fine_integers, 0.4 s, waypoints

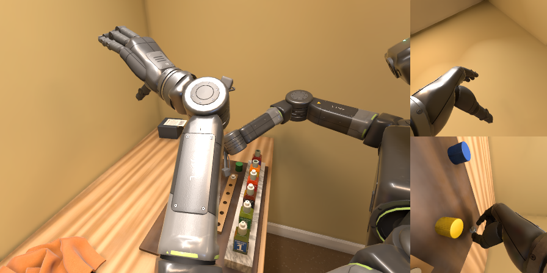R 643 -52 42, 27 -55 -79, 89 45 -1, 11, tips 15 30 124, 15 66 125, 7 44 66, -10 42 57, -22 42 53. L 604 275 487, 94 0 -34, -34 0 -94, 96, tips 15 12 123, 21 -106 124, 4 -106 125, -13 -107 122, -28 -104 102. Camera 199 527 574, 55 -68 -49, -78 -62 -2
64256,-5184,4215,13254,21713,-4729,1051,1453,2960,12374,1494,6622,12488,665,4401,6604,-1038,4246,5748,-2218,4187,5279,60400,27474,48740,-14605,14600,-10230,9600,1510,1203,12308,2107,-10570,12422,400,-10623,12529,-1251,-10688,12155,-2811,-10443,10219

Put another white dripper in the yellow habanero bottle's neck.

64769,-5994,6473,15770,25974,-1279,1164,1462,2824,12377,1496,6586,12482,568,4334,7406,-1035,4072,6562,-2156,3897,5990,60381,27475,48742,-14605,14598,-10228,9600,1510,1202,12308,2107,-10566,12423,400,-10619,12530,-1251,-10691,12154,-2811,-10441,10220
